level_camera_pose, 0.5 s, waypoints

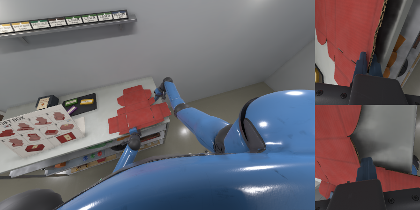R -21 791 556, -46 88 -13, 84 47 26, 0. L -179 812 286, -18 71 68, 25 70 -66, 7. Base. Head -17 58. Camera 846, 0 85 53, 100 0 0
R495698389454588487584547526000 L455703321482571568525570434007 B500500500 E500500

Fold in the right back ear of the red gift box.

R481700385449585485581553525001 L456704322479571568521571433000
